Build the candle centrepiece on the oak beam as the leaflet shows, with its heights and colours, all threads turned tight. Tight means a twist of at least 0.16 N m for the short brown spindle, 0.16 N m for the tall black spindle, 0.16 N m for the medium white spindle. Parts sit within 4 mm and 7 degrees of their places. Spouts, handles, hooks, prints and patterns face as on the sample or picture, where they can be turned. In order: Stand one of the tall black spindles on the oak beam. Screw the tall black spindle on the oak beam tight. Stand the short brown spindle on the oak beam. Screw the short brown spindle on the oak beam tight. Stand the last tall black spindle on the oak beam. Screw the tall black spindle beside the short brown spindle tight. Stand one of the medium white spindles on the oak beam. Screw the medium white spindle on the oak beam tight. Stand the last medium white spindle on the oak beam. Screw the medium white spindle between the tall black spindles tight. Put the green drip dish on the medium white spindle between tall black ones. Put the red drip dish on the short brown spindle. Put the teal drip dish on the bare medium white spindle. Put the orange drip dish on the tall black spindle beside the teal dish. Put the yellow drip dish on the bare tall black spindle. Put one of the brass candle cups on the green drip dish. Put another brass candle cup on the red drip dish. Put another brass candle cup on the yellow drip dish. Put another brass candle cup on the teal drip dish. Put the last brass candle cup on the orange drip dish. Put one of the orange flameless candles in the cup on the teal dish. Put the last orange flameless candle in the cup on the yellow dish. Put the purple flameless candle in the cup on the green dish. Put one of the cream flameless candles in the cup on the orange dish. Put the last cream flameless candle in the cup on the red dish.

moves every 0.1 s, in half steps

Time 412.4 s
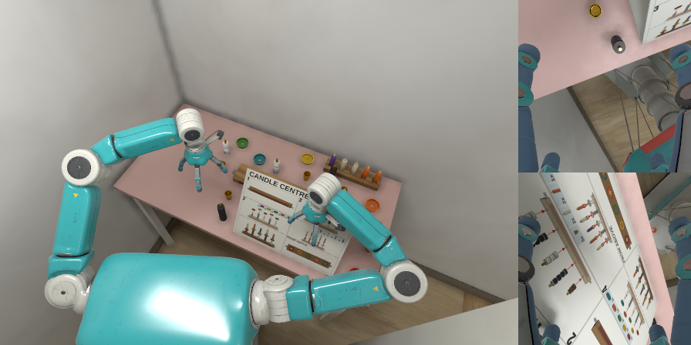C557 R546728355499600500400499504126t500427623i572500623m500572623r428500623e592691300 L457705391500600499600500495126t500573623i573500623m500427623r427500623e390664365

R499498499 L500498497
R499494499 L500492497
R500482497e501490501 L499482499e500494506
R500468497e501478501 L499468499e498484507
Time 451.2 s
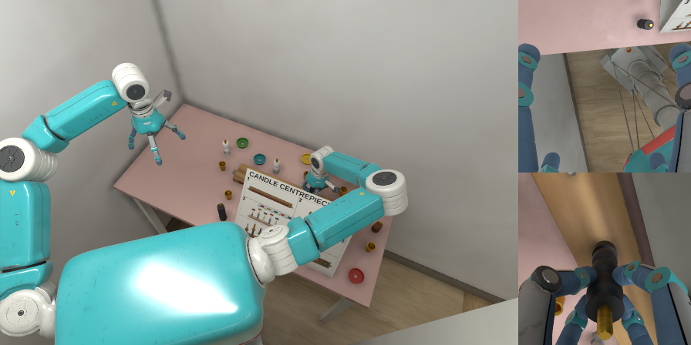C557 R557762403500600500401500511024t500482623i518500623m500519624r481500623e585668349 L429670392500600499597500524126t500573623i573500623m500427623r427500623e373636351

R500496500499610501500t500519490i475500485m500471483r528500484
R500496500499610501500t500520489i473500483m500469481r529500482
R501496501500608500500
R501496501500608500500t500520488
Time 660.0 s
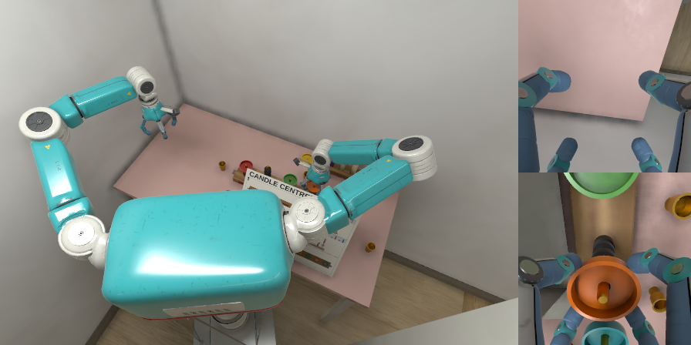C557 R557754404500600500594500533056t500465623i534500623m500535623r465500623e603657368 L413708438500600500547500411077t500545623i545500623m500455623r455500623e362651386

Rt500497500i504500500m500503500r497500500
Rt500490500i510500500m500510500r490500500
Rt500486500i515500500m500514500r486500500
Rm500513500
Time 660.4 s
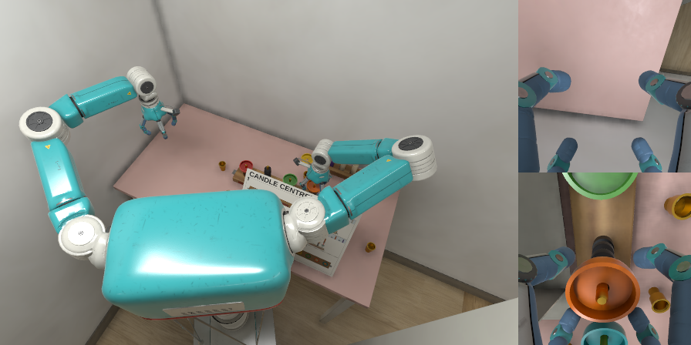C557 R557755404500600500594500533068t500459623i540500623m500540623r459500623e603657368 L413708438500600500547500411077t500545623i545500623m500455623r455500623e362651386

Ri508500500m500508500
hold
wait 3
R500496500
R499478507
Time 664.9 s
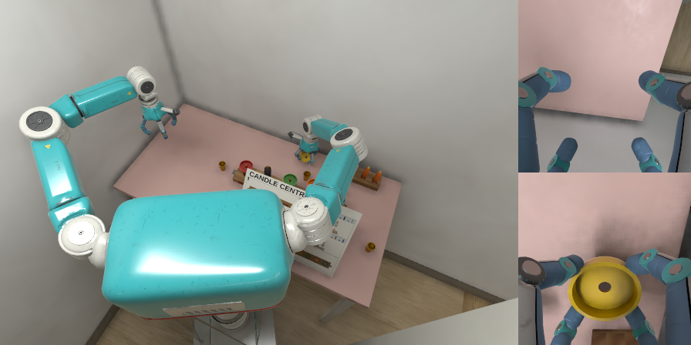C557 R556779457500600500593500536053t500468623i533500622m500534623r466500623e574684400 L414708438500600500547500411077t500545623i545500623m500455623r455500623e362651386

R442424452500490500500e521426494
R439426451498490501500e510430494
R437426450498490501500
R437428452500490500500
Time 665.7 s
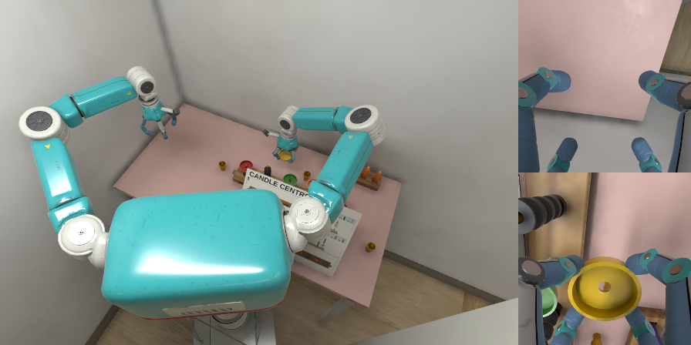C557 R528749437500600501587500549053t500468623i533500622m500534623r466500623e577659396 L413708438500600500547500411077t500545623i545500623m500455623r455500623e362651386

R439428451500490500500e480456499
R439430451500490500500e478454498
R447442459500492500500
R459454467500494500500
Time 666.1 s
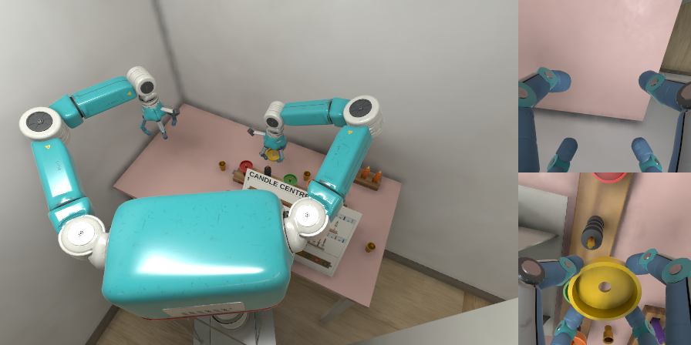C557 R517736429500600501584500555053t500468623i533500622m500534623r466500623e574649396 L413708438500600500547500411077t500545623i545500623m500455623r455500623e362651386

R477474481
R493488492
hold
hold
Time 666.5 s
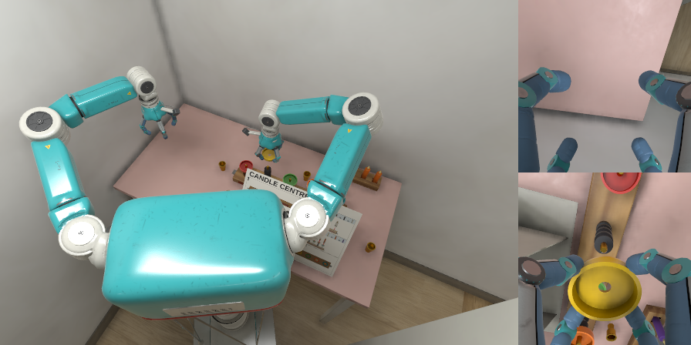C557 R512731426500600501583500556053t500468623i533500622m500534623r466500623e572648396 L413708438500600500547500411077t500545623i545500623m500455623r455500623e362651386

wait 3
R500500500
hold
hold
Ri478501492m499476491r524501491
Rt500515495i478501493m499476491r524501491
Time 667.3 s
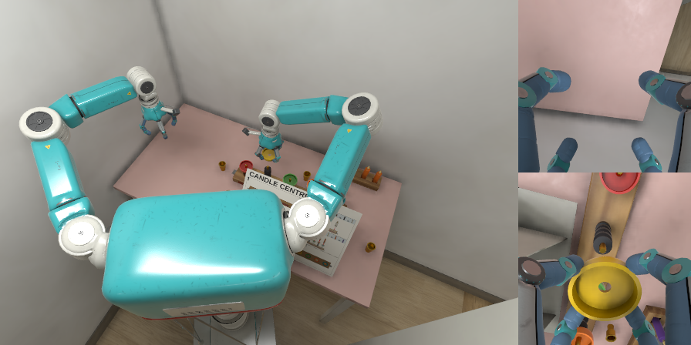C557 R512732426500600501583500556053t500468623i533500622m500534623r466500623e572648396 L413708438500600500547500411077t500545623i545500623m500455623r455500623e362651386

R498514496i478501492m499476491r524501491
R493542499i478501493m499476492r523501492
R493564499i478501493m499476492r523501492
R496570500i478501493m499476492r523501492
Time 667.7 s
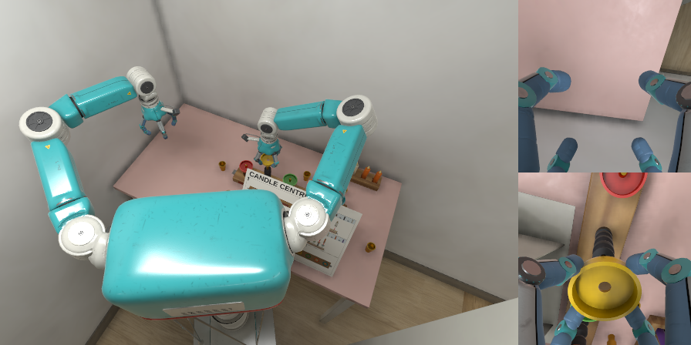C557 R511742426500600501583500556053t500468623i533500623m500534623r466500623e570653399 L413708438500600500547500411077t500545623i545500623m500455623r455500623e362651386

R499556498500500500500i478501492m499476491r523501491
R499532498i478501492m499476491r523501491
R499518498i478501492m499476491r523501491
R499514498i478502493m499476492r523501492
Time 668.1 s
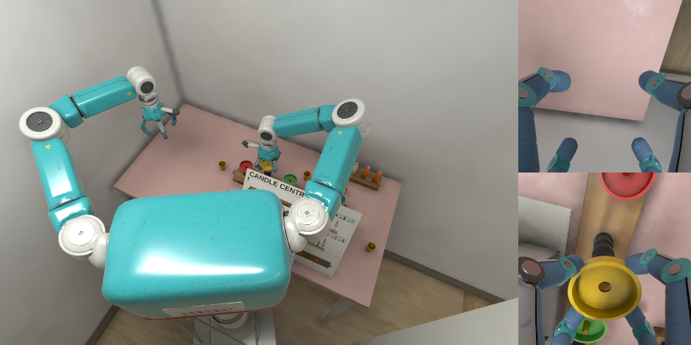C557 R511750426500600500583500556053t500468623i533500623m500534623r466500623e569658401 L413708438500600500547500411077t500545623i545500623m500455623r455500623e362651386

R501514497i478502493m499476492r523502492
R500514500i478502493m499476492r523502492e495506504
R500514500i478502492m499476491r523502492e493506505
R500514500i478502492m499476491r523502492e495508504
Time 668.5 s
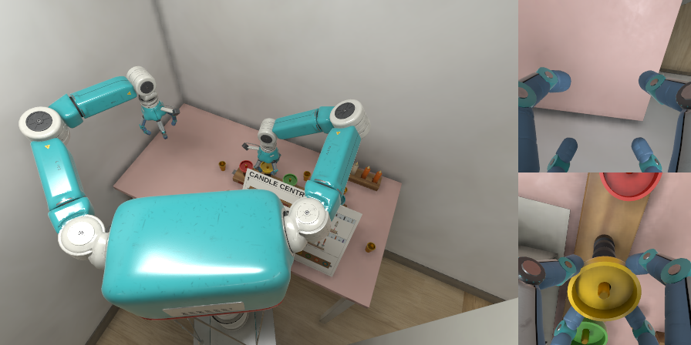C557 R511754426500600500583500556053t500468623i532500623m500534623r466500623e568660402 L413708438500600500547500412077t500545623i545500623m500455623r455500623e362651386

R500510500i479502492m499476491r523502491e497508503
R500504500i479502493m498476492r523502492e496502502
Ri479502493m498476492r524502492
Ri479502493m498476492r524502492
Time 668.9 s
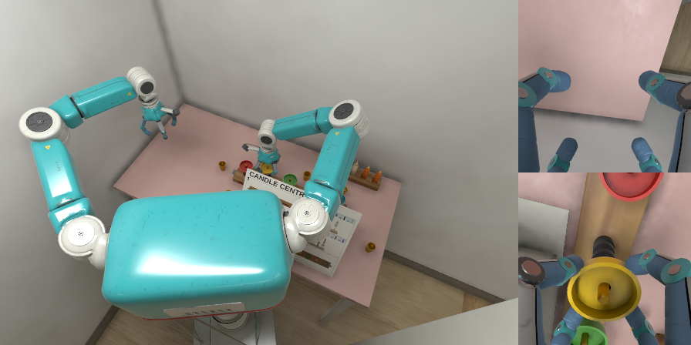C557 R511754426500600500583500556053t500468623i532500623m500534623r466500623e567660402 L413708437500600500547500411077t500545623i545500623m500455623r455500623e362651386

Ri479502493m498476492r524502492
R500498500i479502493m498476492r524502492
Ri479502493m498476492r524502492
Ri479502493m498476492r524502492
Ri479502493m498476492r524502492
Rt500509497i487501496m499485496r515501496
Rt500502500i498500500m500497500r503500500
R500500500t500499500i501500500m500501500r499500500
Rt500498500i502500500m500502500r498500500
Rt500498500i502500500m500502500r498500500
Ri502500500
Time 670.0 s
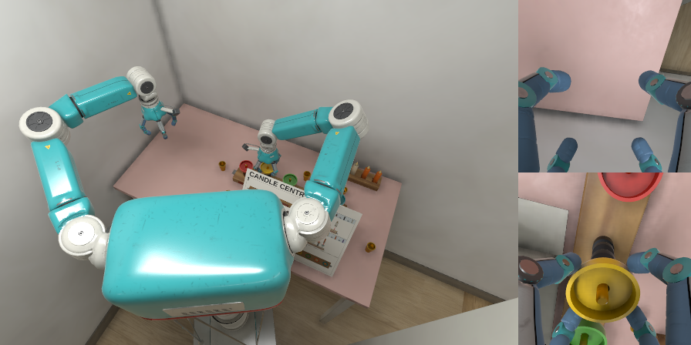C557 R511755426500600500583500556058t500465623i534500623m500536623r462500623e567660402 L413708438500600500547500411077t500545623i545500623m500455623r455500623e362651386

hold
hold
R501488497
R506466498
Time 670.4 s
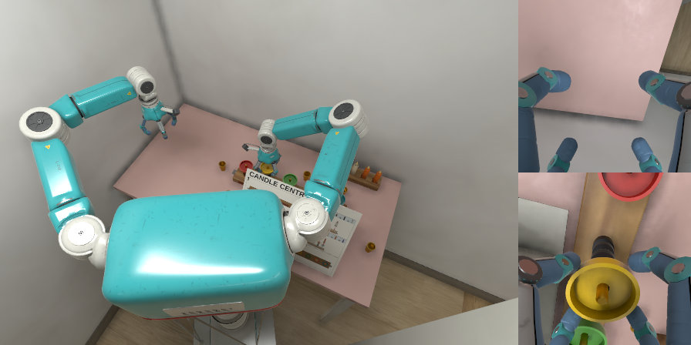C557 R511755426500600500583500556059t500465623i535500623m500537623r462500623e568660402 L413708438500600500547500411077t500545623i545500623m500455623r455500623e362651386

R520452502t500499500i501500500r501500500
R551454509
R579468513i501500500
R593480516t500499500i501500500
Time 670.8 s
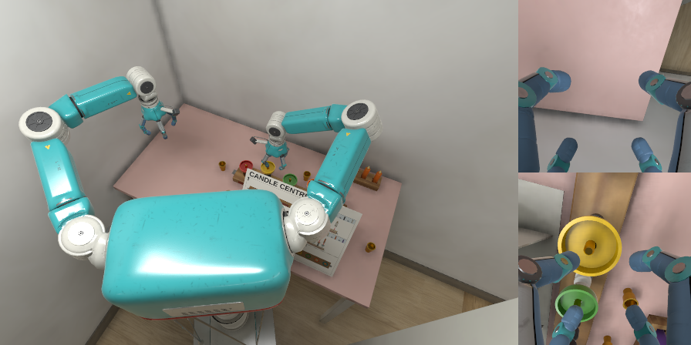C557 R521746428500600501583500556060t500464623i536500623m500537623r463500623e576655396 L413708438500600500547500411077t500545623i545500623m500455623r455500623e362651386

R597492516e554494458
R596500517
R591508517
R588526516
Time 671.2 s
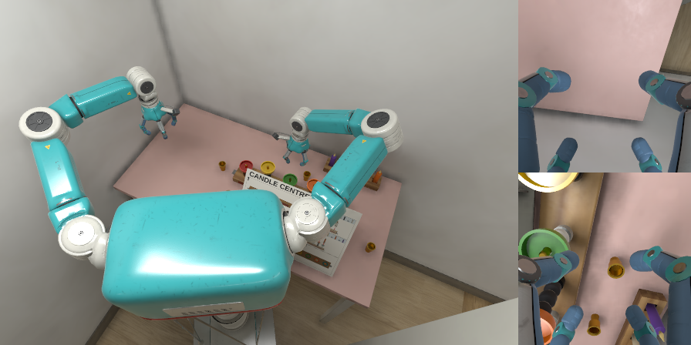C557 R540745432500600500583500556061t500463623i537500623m500537623r463500623e587656387 L413708438500600500547500411077t500545623i545500623m500455623r455500623e362651386

R577546514
R558568511
R538576508500500500500e498538512
R519568503e490532517
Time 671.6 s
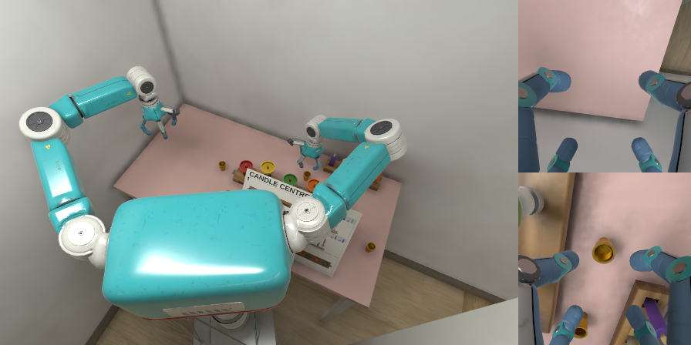C557 R556760435500600500583500556061t500463623i537500623m500537623r463500623e590663387 L414708438500600500547500411077t500545623i545500623m500455623r455500623e362651386

R507548501
R502522499
R501504497
hold
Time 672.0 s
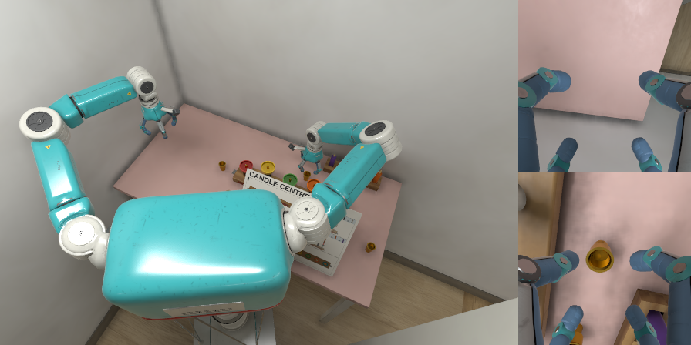C557 R557767435500600500583500556061t500463623i537500623m500537623r463500623e589667389 L413708438500600500547500411077t500545623i545500623m500455623r455500623e362651386

hold
R498520494t500505500i496500500m500495500r505500500
R497544493
R497556493t500505500i496500500m500495500r505500500
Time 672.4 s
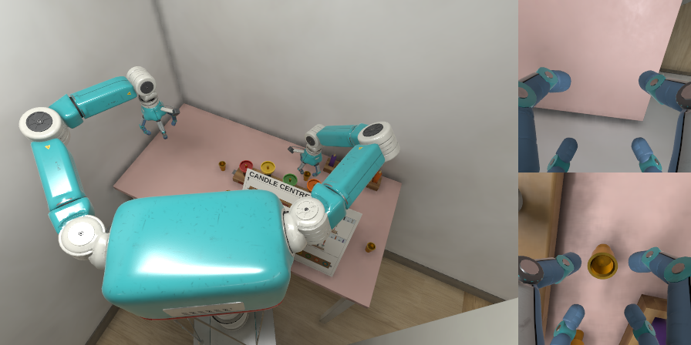C557 R556772434500600500583500556054t500466623i534500623m500534623r466500623e588670390 L413708438500600500547500411077t500545623i545500623m500455623r455500623e362651386

R498556496t500505500i496500500m500495500r505500500
R499546498t500505500i496500500m500495500r505500500
R499532498t500505500i496500500m500495500r505500500
R501514497t500505500i496500500m500495500r505500500
